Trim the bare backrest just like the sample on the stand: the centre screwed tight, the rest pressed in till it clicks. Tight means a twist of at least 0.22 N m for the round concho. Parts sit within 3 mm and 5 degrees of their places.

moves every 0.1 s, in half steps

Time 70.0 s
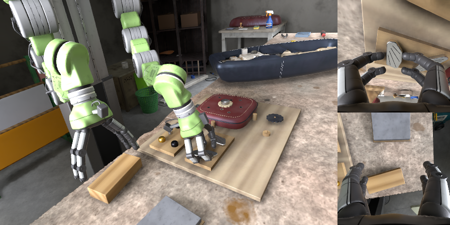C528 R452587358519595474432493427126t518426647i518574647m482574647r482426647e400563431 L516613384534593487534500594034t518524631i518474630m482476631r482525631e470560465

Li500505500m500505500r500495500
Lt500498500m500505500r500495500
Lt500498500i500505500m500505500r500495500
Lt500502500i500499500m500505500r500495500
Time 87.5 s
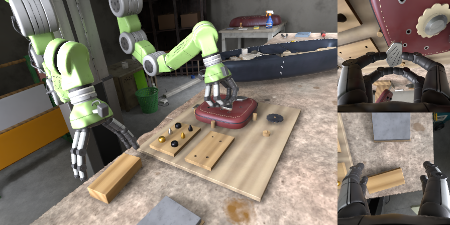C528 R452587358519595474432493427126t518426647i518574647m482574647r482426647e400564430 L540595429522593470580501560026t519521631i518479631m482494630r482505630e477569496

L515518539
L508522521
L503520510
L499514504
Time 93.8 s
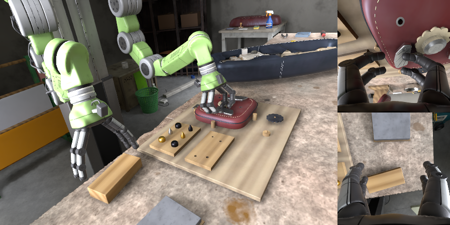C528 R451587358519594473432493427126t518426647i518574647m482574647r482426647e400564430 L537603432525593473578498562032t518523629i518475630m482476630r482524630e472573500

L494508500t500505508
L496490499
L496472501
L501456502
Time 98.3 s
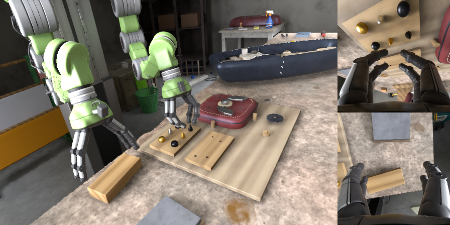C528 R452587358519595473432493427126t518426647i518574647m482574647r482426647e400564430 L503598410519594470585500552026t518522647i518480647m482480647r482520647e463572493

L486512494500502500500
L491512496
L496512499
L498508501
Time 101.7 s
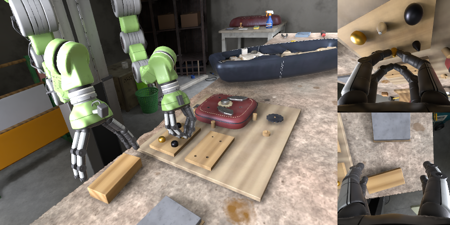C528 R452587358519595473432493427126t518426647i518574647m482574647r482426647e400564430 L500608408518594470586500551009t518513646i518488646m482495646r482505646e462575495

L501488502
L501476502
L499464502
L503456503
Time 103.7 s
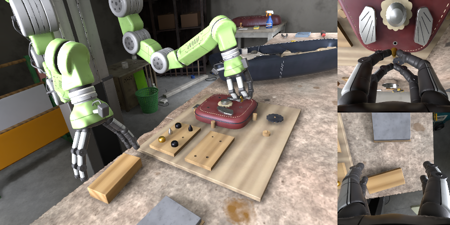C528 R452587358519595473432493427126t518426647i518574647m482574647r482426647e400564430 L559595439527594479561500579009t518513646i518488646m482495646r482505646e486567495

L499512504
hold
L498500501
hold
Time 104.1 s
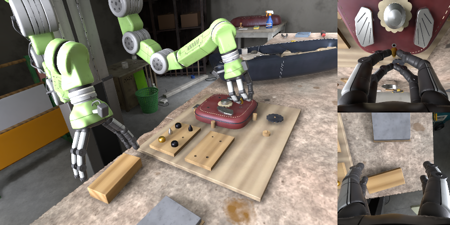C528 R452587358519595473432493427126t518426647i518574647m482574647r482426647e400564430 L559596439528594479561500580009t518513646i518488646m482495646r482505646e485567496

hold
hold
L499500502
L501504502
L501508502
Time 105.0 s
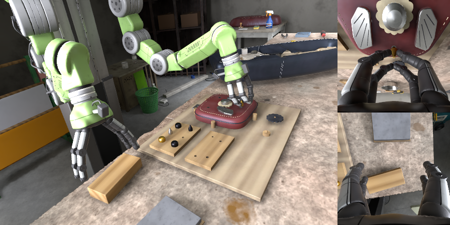C528 R452587358519595473432493427126t518426647i518574647m482574647r482426647e400564430 L560599439528594479561500580009t518513646i518488646m482495646r482505646e485568496

L498510501
L499508502
hold
hold
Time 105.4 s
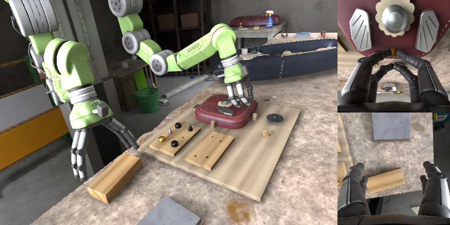C528 R452587358519595473432493427126t518426647i518574647m482574647r482426647e400564430 L560601439528594479561500580009t518513646i518488646m482495646r482505646e485569496

L500502500t500486494i500521490m500518490r500482490
L500506500t500477488i500532481m500529481r500471481
L500512500t500472484i500538475m500535474r500465474
L500518500
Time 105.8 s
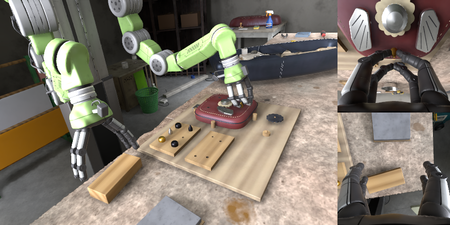C528 R452587358519594473432493427126t518426647i518574647m482574647r482426647e400564430 L560601439528594479561500580007t518512646i518489646m482495645r482505645e485569496

L498522501
L498524501
L500526500
L500528500
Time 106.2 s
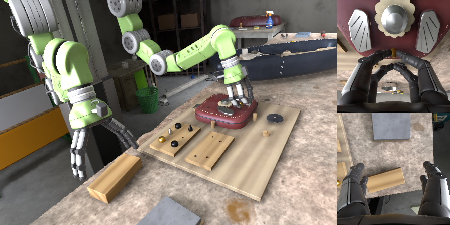C528 R451587358519594473432493427126t518426647i518574647m482574647r482426647e400564430 L560601439529593479561500579007t518511645i518488645m482495645r482505645e485569496

L500530500
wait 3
Lt500486493i500521490m500519489r500481489
L500526500t500500501i500501500m500501500r500499500
L500522500t500501500i500499500m500499500r500501500
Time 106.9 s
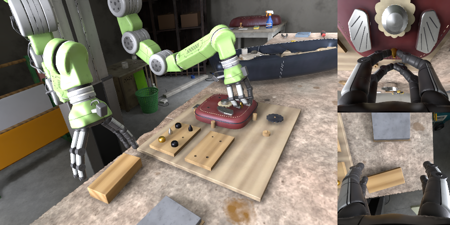C528 R451587358519594473432493427126t518426647i518574647m482574647r482426647e400564430 L559601439528594479561500579009t518513645i518488645m482495645r482506645e485569496

L500518500t500501500m500499500r500501500
L500512500t500502500i500499500m500499499r500501499
L498508501t500503501i500498501m500498500r500502500
Lt500504501i500495501m500497500r500503500
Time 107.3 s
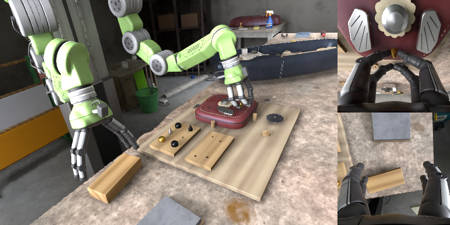C528 R452587358519594473432493427126t518426647i518574647m482574647r482426647e400564430 L560602439528594479561500579012t518514645i518487645m482492645r482508645e485569496

L499506502t500505501m500497500r500503500
L499494502t500513502i500487502m500487501r500513501
L499478502t500516502i500484502m500486501r500514501
L494458500i500488501m500488501r500512501
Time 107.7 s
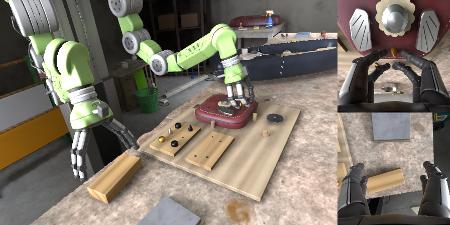C528 R452587358519595473432493427126t518426647i518574647m482574647r482426647e400564430 L560600439528594479561500580034t518526647i518476646m482482646r482518646e485569496

L481448499t500501500i500498500m500493500
L454458492500506500500t500496500r500503500
L426476488501512502500t500495500i500503500
L405494481501516502500i500502500r500501500
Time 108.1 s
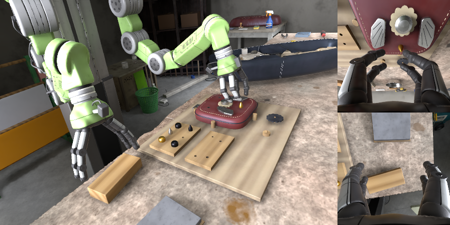C528 R452587358519595473432493427126t518426647i518574647m482574647r482426647e400564430 L551592437527594478564500577036t518526647i518474646m482475646r482524646e481568496

L396504479501516502500
L392508479502516501500
L392510479503516503500
L392510479501516504500
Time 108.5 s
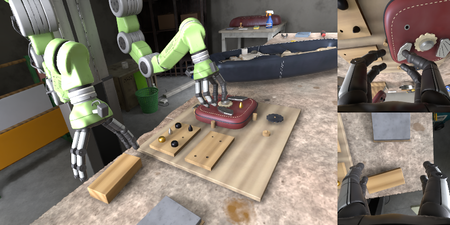C528 R452587358519595473432493427126t518426647i518574647m482574647r482426647e400564430 L528593433524594476572499569034t518525647i518475646m482475646r482525646e470571500

L392510479501516504500
L394510478501516502500
L396512479501516502500
L417516484501514502500
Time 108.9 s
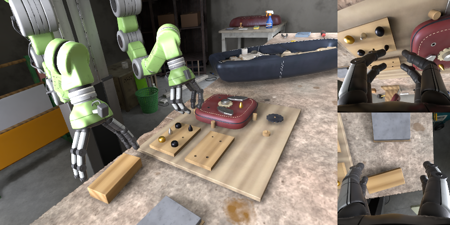C528 R452587358519595473432493427126t518426647i518574647m482574647r482426647e400564430 L506595428520594474580500560034t518525647i518475646m482475646r482525646e461574503

L441524490501510504500
L467528495
L487526499
L496516501
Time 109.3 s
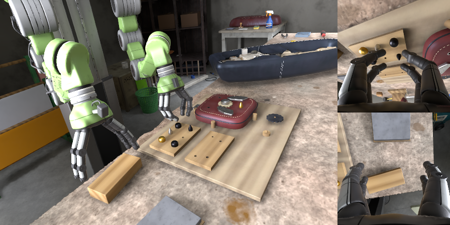C528 R452587358519595474432493427126t518426647i518574647m482574647r482426647e400564430 L497600426518595474582500557034t518525647i518475646m482475646r482525646e458576506

hold
hold
hold
L499508502
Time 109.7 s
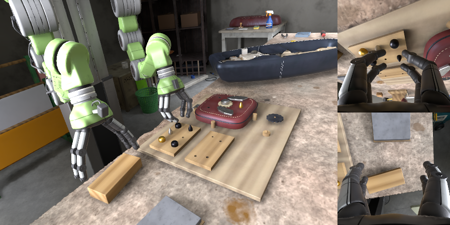C528 R452587358519595473432493427126t518426647i518574647m482574647r482426647e400564430 L497601426517595474582501557034t518525647i518475646m482475646r482525646e458576506

L499518502499502498500
L499522502
L499522502
L499522502
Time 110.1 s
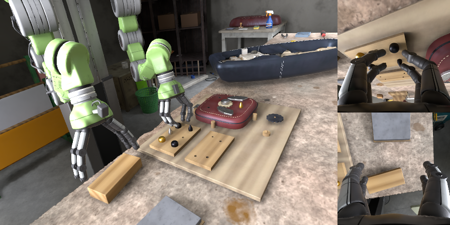C528 R452587358519595473432493427126t518426647i518574647m482574647r482426647e400564430 L497606426518595473583500556034t518525647i518475646m482475646r482525646e457578507

L499518502
L501510502
hold
hold
L499498502t500497500i500502500m500502500r500498500
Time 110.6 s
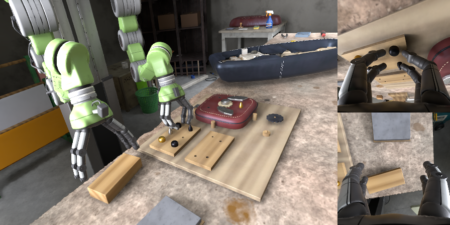C528 R452587358519595473432493427126t518426647i518574647m482574647r482426647e400564430 L497608427518595473583500556034t518525647i518475646m482475646r482525646e457579508

Lt500495500i500505500m500504500r500495500
Lt500495500
Lt500495500i500505500m500504500r500495500
Lt500495500i500505500m500504500r500495500
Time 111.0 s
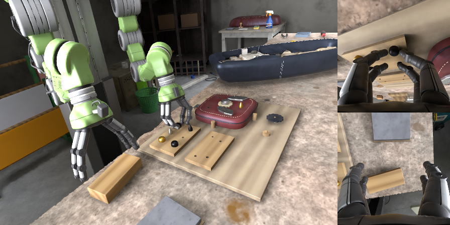C528 R452587358519595473432493427126t518426647i518574647m482574647r482426647e400564430 L497608427518595473583500556022t518518647i518480646m482480646r482519646e457579508

Lt500495500i500505500m500504500r500495500
Lt500497500i500505500m500504500r500495500
Lt500500499i500499500m500504501r500495500
Lt500500499m500504500r500495500
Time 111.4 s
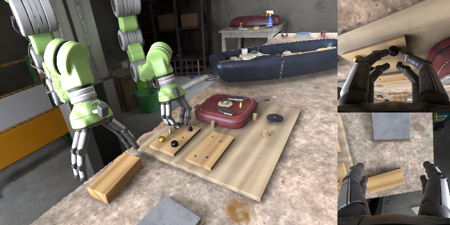C528 R452587358519595473432493427126t518426647i518574647m482574647r482426647e400564430 L497608427518595473583500556019t518517647i518482647m482484646r482514647e457579508

Lm500505500r500495500
Lm500505500r500495500
Li500501500m500505500r500495500
Lm500505500r500495500
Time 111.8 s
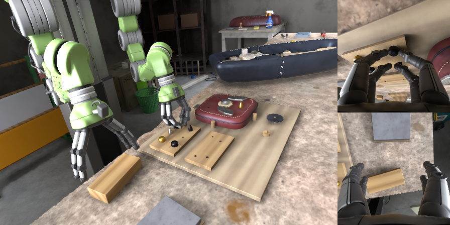C528 R452587358519595473432493427126t518426647i518574647m482574647r482426647e400564430 L497608427518595473583500556021t518517646i518481647m482490647r482508647e457579508

Lm500505500r500496500
Lm500505500r500497500
Lt500498499i500505498m500504498r500496498
Lt500493498i500512496m500510495r500489495
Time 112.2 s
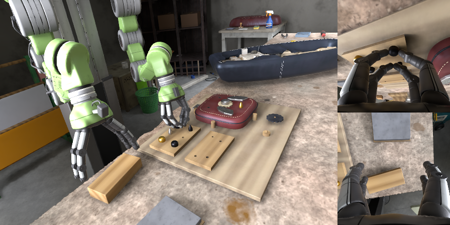C528 R452587358519595473432493427126t518426647i518574647m482574647r482426647e400564430 L497608427518595473583500556019t518517646i518482646m482493647r482506647e457579508

Lt500488496i500518493m500516491r500483491
Lt500487495i500518493m500517491r500482490
hold
Lt500487495
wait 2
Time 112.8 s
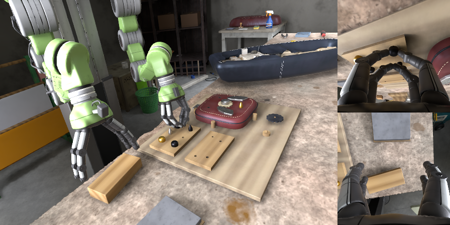C528 R452587358519595473432493427126t518426647i518574647m482574647r482426647e400564430 L497608427518595473583500556016t518516646i518483646m482494646r482504646e457579508

L499488502
L499474502
L501460502
L504450505502498499500
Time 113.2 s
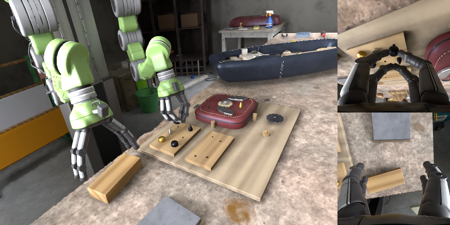C528 R452587358519595473432493427126t518426647i518574647m482574647r482426647e400564430 L497604427518595473583500556016t518516646i518483646m482494646r482504646e458578507

L521450521502494499500
L542458538500488500500
L563472555500482500500
L577484568500480500500
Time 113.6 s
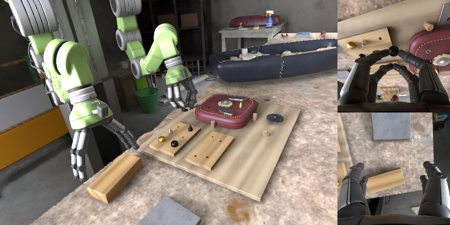C528 R452587358519595474432493427126t518426647i518574647m482574647r482426647e400564430 L508594435521595475577500564016t518516646i518483646m482494646r482504646e460574507

L583490574500478500500
L583490572500476500500
L583490572502476499500
L583490572501478498500
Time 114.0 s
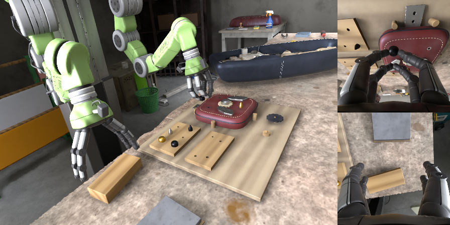C528 R452587358519595473432493427126t518426647i518574647m482574647r482426647e400564430 L526593451524595479565501576016t518516646i518483646m482494646r482504646e463574509

L582490570501478498500
L580492569502478499500
L566498558502480499500
L550504544501484498500
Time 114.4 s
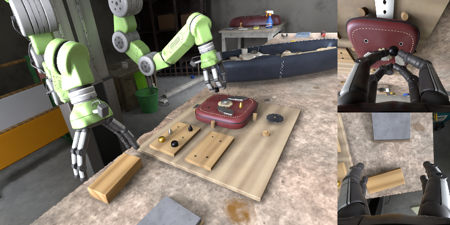C528 R452587358519595473432493427126t518426647i518574647m482574647r482426647e400564430 L542592464526595483553500585016t518516646i518483646m482494646r482504646e469572510

L528514525
L512520513
hold
L501502502
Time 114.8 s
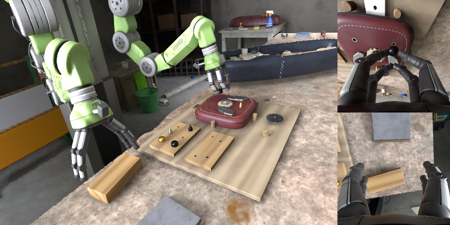C528 R452587358519595473432493427126t518426647i518574647m482574647r482426647e400564430 L545595466528595484552500586016t518516646i518483646m482494646r482504646e470574511

hold
hold
L498500501
L499502502498498501500
L499506502
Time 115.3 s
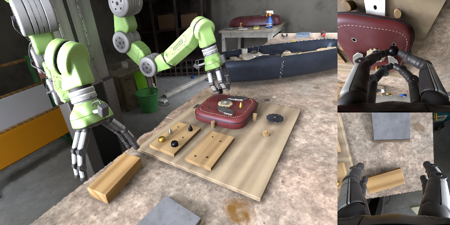C528 R452587358519595473432493427126t518426647i518574647m482574647r482426647e400564430 L545595466528595484551500586016t518516646i518483646m482494646r482504646e470574511

L499508502
L498508501
L498508501
L498508501
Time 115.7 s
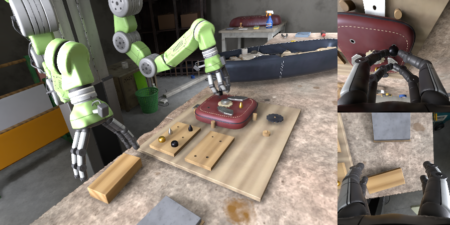C528 R452587358519595473432493427126t518426647i518574647m482574647r482426647e400564430 L545597466528595483551500586016t518516646i518483646m482494646r482504646e470575511

L499506502
L499506502
L499508502
L498508501
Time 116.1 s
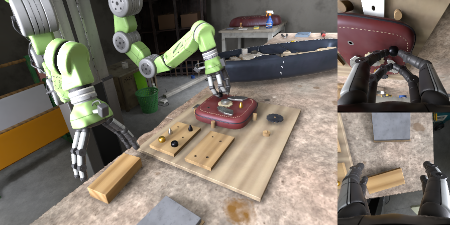C528 R452587358519595473432493427126t518426647i518574647m482574647r482426647e400564430 L545599466527595483551500586016t518516646i518483646m482494646r482504646e469576511

L498508501
L498506501
L499504502
hold
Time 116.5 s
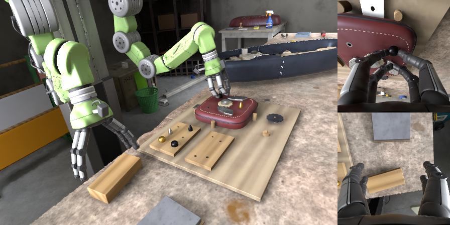C528 R452587358519595473432493427126t518426647i518574647m482574647r482426647e400564430 L545601466528595483551500586016t518515646i518483646m482494646r482504646e469576512

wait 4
L498502501
hold
hold
L498504501t500480490i500527488m500526484r500473484
L498510501t500472484i500537479m500536474r500464473
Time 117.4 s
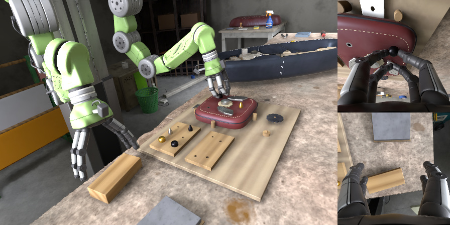C528 R452587358519595473432493427126t518426647i518574647m482574647r482426647e400564430 L545601466528595483551500586016t518515646i518483646m482494646r482504646e469576512

L498514501i500538478
L498520501m500536474r500464473
L498522501
L500524500
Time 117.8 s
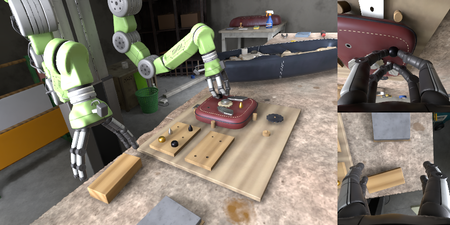C528 R451587358519594473432493427126t518426647i518574647m482574647r482426647e400564430 L545601466528594483551500586015t518514645i518483645m482494645r482503645e468577512

L500524500t501474486i500539477
L500526500
L500528500
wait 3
L500526500501500502500t500486494i500521491m500520489r500480488
L498524501t500500501i500501500m500501500r500499500
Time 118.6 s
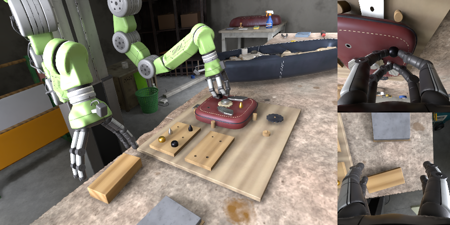C528 R451587358519594473432493427126t518426647i518574647m482574647r482426647e400564430 L545602466528595483551500586015t518515645i518484645m482494645r482504646e469577512

L499520502t500501500i500499500m500499500r500501500
L501516502t500501500i500499501m500499500r500501500
L500510500t500502500i500499500m500499499r500501499
L498506501t500503501i500498501m500498499r500502499
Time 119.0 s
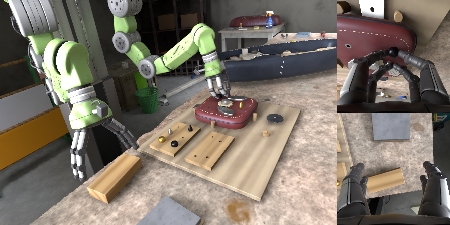C528 R452587358519594473432493427126t518426647i518574647m482574647r482426647e400564430 L545602466527595484551500586018t518516644i518482644m482492646r482506646e469577512

Lt500505501i500495502m500497500r500503500
L499504502
L499492502t501512502i500488502m500487501r500513501
L498478501t501514502i500485502m500486500r500516500
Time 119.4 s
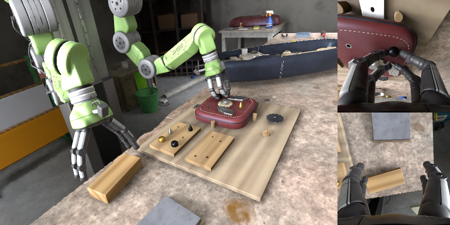C528 R452587358519595473432493427126t518426647i518574647m482574647r482426647e400564430 L545601466527595484551500586028t518523645i518479646m482487646r482511646e469576512

L497458497t501508501i500490501m500489500r500514500
L491448490500502500500t500499500i500499500m500494500
L473458470500508500500t500495500i500505500
L456474448500514500500t500495500
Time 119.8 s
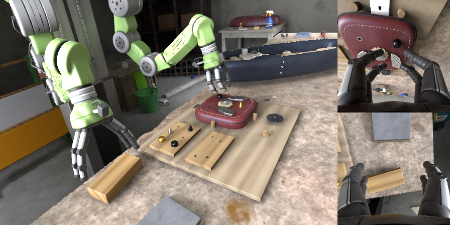C528 R452587358519595473432493427126t518426647i518574647m482574647r482426647e400564430 L542593463527595483553500585041t519528646i518471646m482476646r482524646e470573510

L445492430499518498500i500504500
L438504420500520500500
L437508416500522500500
L437506416498522501500
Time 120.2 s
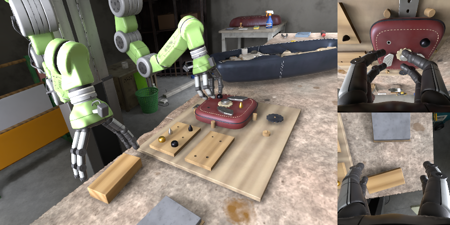C528 R452587358519595473432493427126t518426647i518574647m482574647r482426647e400564430 L530592446525595480564499576034t519525646i518475646m482475646r482525646e468573506

L435506417498522501500
L435508419498522501500
L437508418498522501500
L435508419498522501500
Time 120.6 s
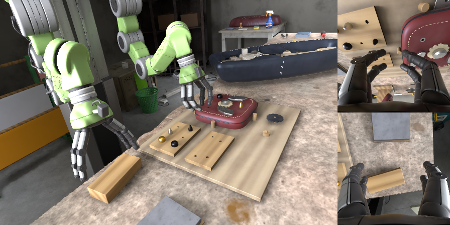C528 R452587358519595473432493427126t518426647i518574647m482574647r482426647e400564430 L518594431522595477575499567034t519525646i518475646m482475646r482525646e466573499

L435506419496520499500
L437506418496520501500
L437506418498522501500
L438508422498522501500
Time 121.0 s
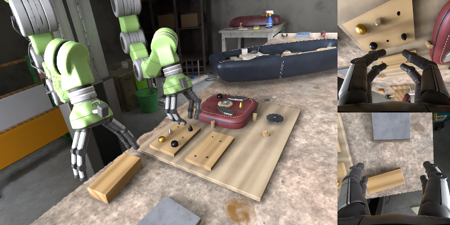C528 R452587358519595473432493427126t518426647i518574647m482574647r482426647e400564430 L504596412518595473584500555034t519525646i518475646m482475646r482525646e464572490

L450510435498518499500
L464512452498514501500
L478516473498508501500
L488520489
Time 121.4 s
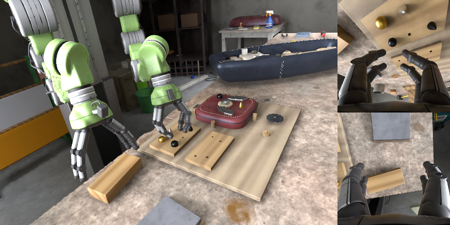C528 R452587358519595473432493427126t518426647i518574647m482574647r482426647e400564430 L493598399515595471590499544034t519525646i518475646m482475646r482525646e463571484

L497514497
hold
L501498504498500501500
hold
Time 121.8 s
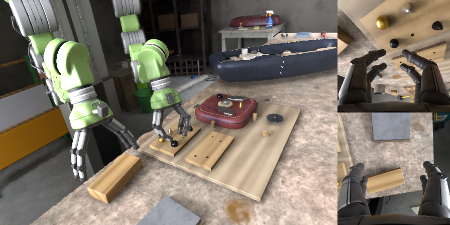C528 R452587358519595473432493427126t518426647i518574647m482574647r482426647e400564430 L493601398515594470590500544034t519525646i518475646m482475646r482525646e462572485

L499500502
L501508502
L501516502
L501522504
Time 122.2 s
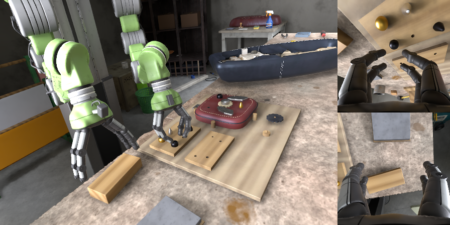C528 R452587358519595474432493427126t518426647i518574647m482574647r482426647e400564430 L493603398515594470590500544034t519525646i518475646m482475646r482525646e462573485

L501524504
L501522504
L499518502
L499510502
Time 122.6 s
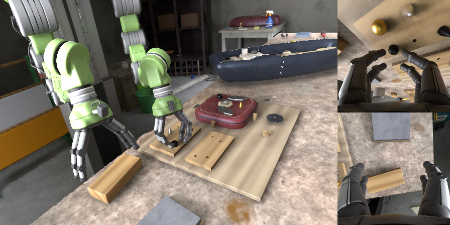C528 R452587358519595474432493427126t518426647i518574647m482574647r482426647e400564430 L493608398514594470590500544034t519525646i518475646m482475646r482525646e462574487

hold
hold
Lt500498500i500502500m500502500r500498500
Lt500496500i500504500m500504500r500496500
Lt500496500i500504500
